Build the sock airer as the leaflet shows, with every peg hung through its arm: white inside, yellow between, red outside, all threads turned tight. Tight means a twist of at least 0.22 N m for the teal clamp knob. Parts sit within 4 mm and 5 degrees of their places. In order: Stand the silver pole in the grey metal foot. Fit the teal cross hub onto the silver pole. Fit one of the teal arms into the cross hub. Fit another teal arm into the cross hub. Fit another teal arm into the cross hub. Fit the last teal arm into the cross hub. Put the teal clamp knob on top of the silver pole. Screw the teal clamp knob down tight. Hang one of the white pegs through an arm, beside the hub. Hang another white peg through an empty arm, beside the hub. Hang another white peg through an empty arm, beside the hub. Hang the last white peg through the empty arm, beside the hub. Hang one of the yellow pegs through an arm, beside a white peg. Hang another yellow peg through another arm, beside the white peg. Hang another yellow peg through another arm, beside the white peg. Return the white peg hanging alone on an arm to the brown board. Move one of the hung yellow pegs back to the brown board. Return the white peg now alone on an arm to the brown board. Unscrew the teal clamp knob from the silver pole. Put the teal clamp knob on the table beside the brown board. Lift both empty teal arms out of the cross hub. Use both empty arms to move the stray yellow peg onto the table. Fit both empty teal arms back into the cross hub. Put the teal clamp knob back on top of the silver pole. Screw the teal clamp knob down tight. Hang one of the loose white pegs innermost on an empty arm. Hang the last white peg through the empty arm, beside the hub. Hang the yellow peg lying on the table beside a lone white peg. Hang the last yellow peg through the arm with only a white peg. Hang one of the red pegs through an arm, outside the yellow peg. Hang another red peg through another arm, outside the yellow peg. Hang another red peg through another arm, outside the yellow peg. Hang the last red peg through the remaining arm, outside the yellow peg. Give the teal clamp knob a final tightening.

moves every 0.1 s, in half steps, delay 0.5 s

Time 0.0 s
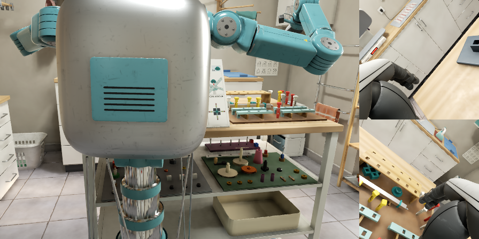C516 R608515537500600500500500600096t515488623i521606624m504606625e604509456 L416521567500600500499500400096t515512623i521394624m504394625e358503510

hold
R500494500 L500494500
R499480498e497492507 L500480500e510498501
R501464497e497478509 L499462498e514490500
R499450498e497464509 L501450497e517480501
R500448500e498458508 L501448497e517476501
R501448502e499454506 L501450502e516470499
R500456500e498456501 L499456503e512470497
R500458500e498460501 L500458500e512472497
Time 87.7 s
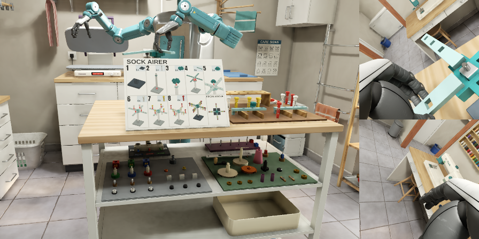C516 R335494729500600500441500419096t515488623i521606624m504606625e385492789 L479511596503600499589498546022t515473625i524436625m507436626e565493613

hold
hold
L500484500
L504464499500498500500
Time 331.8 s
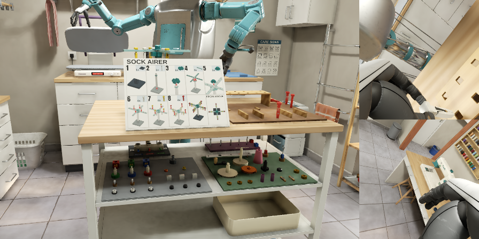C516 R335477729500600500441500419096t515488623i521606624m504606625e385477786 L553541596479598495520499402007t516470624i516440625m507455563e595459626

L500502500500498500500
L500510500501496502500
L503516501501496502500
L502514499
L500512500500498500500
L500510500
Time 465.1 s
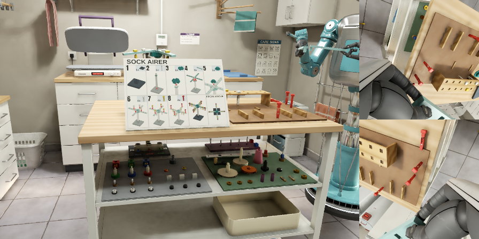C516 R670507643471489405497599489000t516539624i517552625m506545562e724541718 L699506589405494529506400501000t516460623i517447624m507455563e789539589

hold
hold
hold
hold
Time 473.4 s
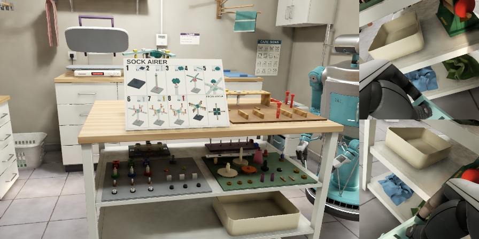C516 R705685654518595474412504453000t516539624i517552625m506545562e757619736 L725685614489595529589496546000t516460623i517447624m507455563e822619609

R500542500e504534492 L501542502e497534509
R500540500e506534494 L500540500e498532508
R500540500e504532492 L500540500e497532509
R500540500e504532492 L500542500498500501500e496532508
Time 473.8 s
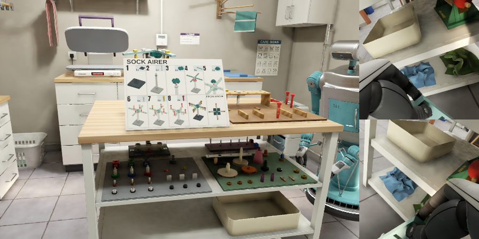C516 R705696654518595474412504453000t516539624i517552625m506545562e759626733 L726696614489595529588495546000t516460623i517447624m507455563e822626613

R497538499498500501500t506531485i504477489e504532492 L497538499e497530509
R496526498e507528493 L497526499e498528511
R497512499499500503500e508516494 L497510499e499516510
R499502498 Le500504507
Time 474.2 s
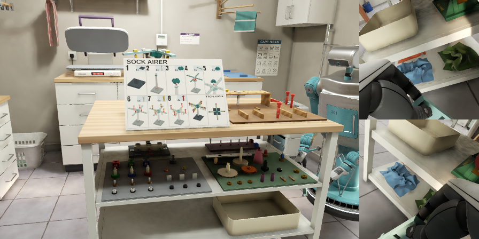C516 R705705654518595475412505453000t516539624i517552625m506545562e760634731 L726705615490595530588495546000t516460623i517447624m507455563e821634615

hold
hold
L500502500
hold
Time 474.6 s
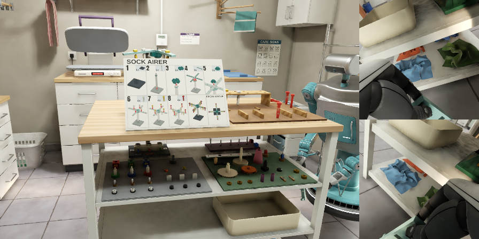C516 R705712654518595474412504453000t516539624i517552625m506545562e761640730 L725712614489595529588496546000t516460623i517447624m507455563e820640617

B503498501
B512493502
B522487504
L500502500500500500500 B526484505
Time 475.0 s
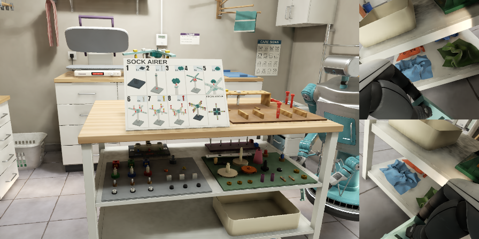C516 R704712654517595474412503453000t516539624i517552625m506545562e762641729 L725712614489595529588496546000t516460623i517447624m507455563e820641618

B520488504
hold
hold
hold
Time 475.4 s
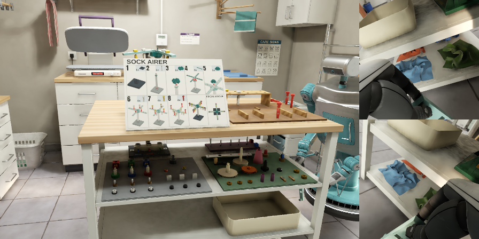C516 R701712653517595474412503453000t516539624i517552625m506545562e759641729 L722712614489595529588496547000t516460623i517447624m507455563e818641618

hold
hold
hold
R507514500e493502504 L503514505e499502491
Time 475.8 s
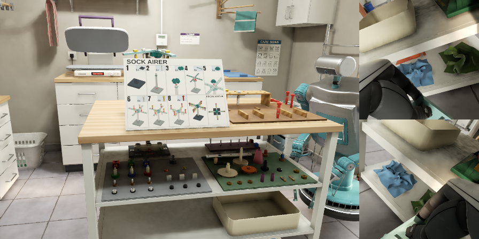C516 R693713653518595475412503452000t516539624i517552625m506545562e749641729 L714713614488595529588496548000t516460623i517447624m507455563e809641618

R516530502502500499500e487504509 L507532510501500497500e498506482
R527550504502500496500e481508508 L511552517502500496500e492510477
R533566507502500496500e486508500 L513566523502500496500e485512488
R538574506502500496500 L517576525502500496500e478512503
R538574506504500495500 L517576525502500496500
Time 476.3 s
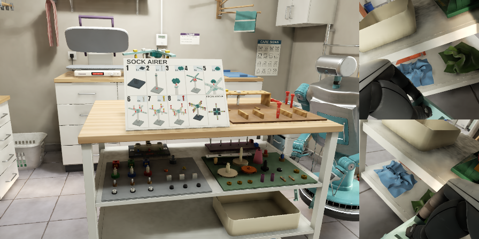C516 R693713653517595475412503452000t516539624i517552625m506545562e749641729 L715712614488595529588496548000t516460623i517447624m507455563e809641618

R534566504504500495500 L516566523501500494500
R528554505502500496500 L512554518
R519538504501500497500 L509538513501500497500
R511524502 L506524508
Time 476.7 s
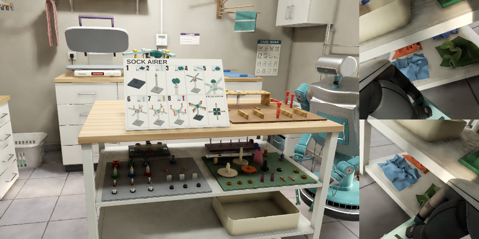C516 R698722654519595476412506452000t516539624i517552625m506545562e746642730 L717723617491595530588494548000t516460623i517447624m507455563e808642615

R506512501 L502512503
R503504501
hold
hold
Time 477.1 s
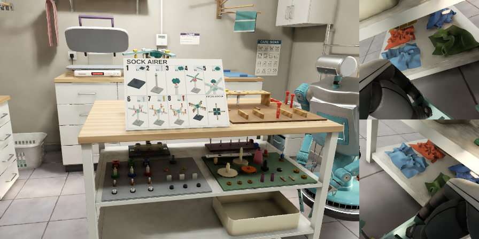C516 R706736655522595478413509452000t516539624i517552625m506545562e747644725 L720737622493595531587491548000t516460623i517447624m507455563e802645618

hold
L500500500e503504479
Le505508461
Le504508452
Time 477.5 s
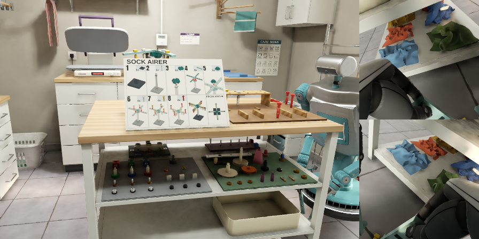C516 R707740655523595478413510452000t516539624i517552625m506545562e746644723 L721740623494595531587490548000t516460623i517447624m507455563e800645619

Le500508450
Le498508446
Le494508444
L500500500502500499500e490508442
Rt505531484 Le485506438
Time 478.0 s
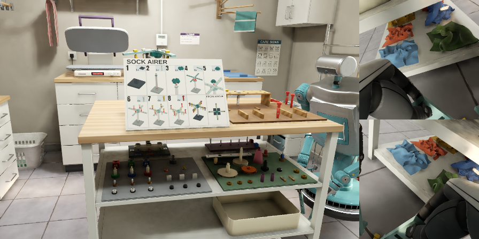C516 R707740655523595478413510452000t516539624i517552625m506545562e746644723 L721740623494595531587490547000t516460623i517447624m507455563e801646615

Le480506438
Le483502456
hold
hold
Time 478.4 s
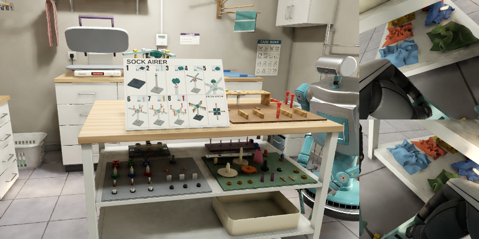C516 R707740655523595478413510452000t516539624i517552625m506545562e746644723 L721740623494595531587490548000t516460623i517447624m507455563e800648604

hold
hold
Re493502507
Re481506518
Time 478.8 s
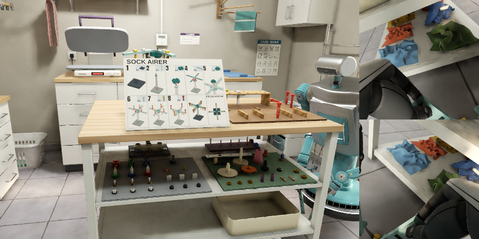C516 R707740655523595478413510452000t516539624i517552625m506545562e746644724 L721740623494595531587490548000t516460623i517447624m507455563e797649593

Re471508524
Re466508525
Re462508526
Re457508526
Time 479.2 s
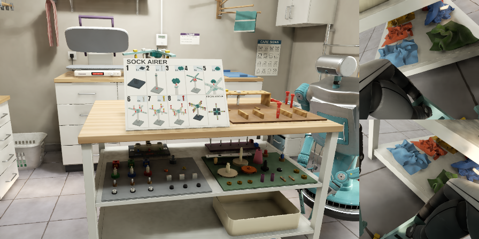C516 R707740655523595478413510452000t516539624i517552625m506545562e746644723 L721740623495595531587489547000t516460623i517447624m507455563e797648593

Re452508525
Re448508523
Re453506517
hold
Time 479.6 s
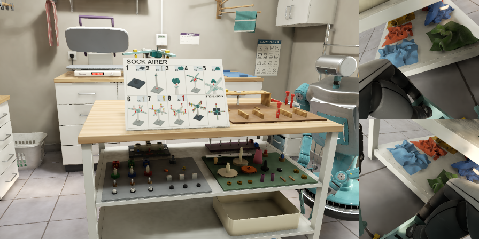C516 R707740655523595478413510452000t516539624i517552625m506545562e741645728 L721740623495595531587489547000t516460623i517447624m507455563e797649592

hold
hold
hold
hold
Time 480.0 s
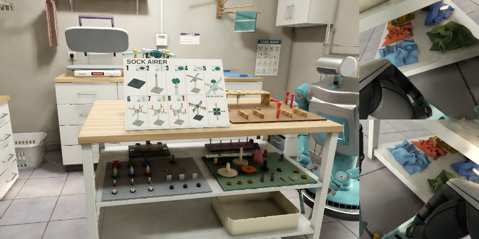C516 R707740655522595478413510452000t516539624i517552625m506545562e732647733 L721740623495595531587489547000t516460623i517447624m507455563e797649592

hold
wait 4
L497498499e494500492
L493496500501502502500e485502474
L489496498502502503500e474502455
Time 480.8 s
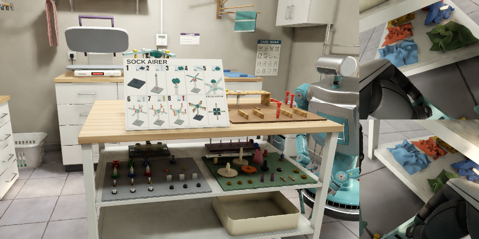C516 R707740655523595478413510452000t516539624i517552625m506545562e729647734 L721740623495595531587489547000t516460623i517447624m507455563e797649593

L492498491e465500441
L498498479e463496434
L507502471501500497500e465490434
L512504468499500496500e470488445
L510504476499498498500e480490463
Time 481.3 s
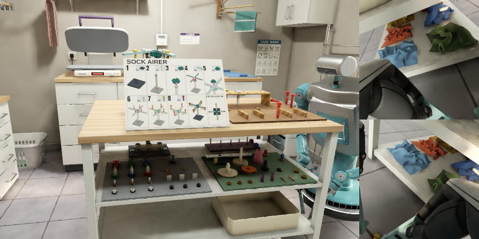C516 R707740655523595478413510452000t516539624i517552625m506545562e729647734 L720740623494595532588490547000t516460623i517447624m507455563e796649590

L506502487
L501500494499500498500
L500500500
hold
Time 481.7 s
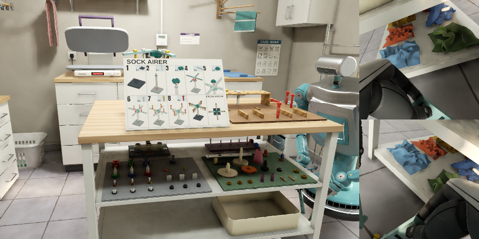C516 R707740655523595478413510452000t516539624i517552625m506545562e729647734 L720740619494595532588490547000t516460623i517447624m507455563e788648578

hold
hold
R499498496
R500496486499500498500e476506499
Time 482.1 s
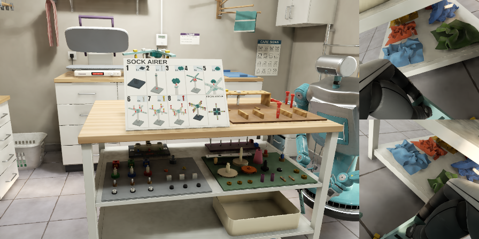C516 R707740655523595478413510452000t516539624i517552625m506545562e729647734 L721740616495595531587489547000t516460623i517447624m507455563e786647573

R501492476496498498500e452508501
R499492477496496498500e438508501
R498494482496498498500e431506501
R495498496t504531484e423504501
R491502511e420498503
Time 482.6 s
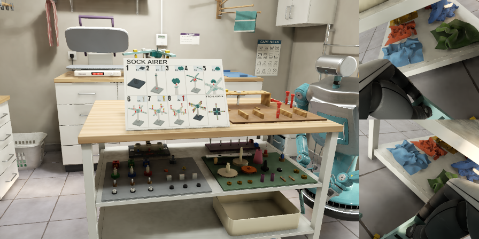C516 R707739654523595478413510452000t516539624i517552625m506545562e729647734 L721740616495595531587489547000t516460623i517447624m507455563e786647573

R486504522503500501500e425494502
R483508528e433492501
R483508528504502502500e448492501
R487506523e465494502
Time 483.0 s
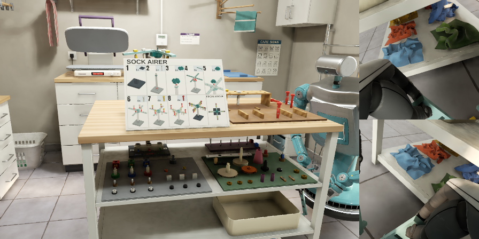C516 R707738650524594476413510451000t516539624i517552625m506545562e717649734 L721740616495595531587489547000t516460623i517447624m507455563e786647573

hold
R498500504
Lt505472485
hold
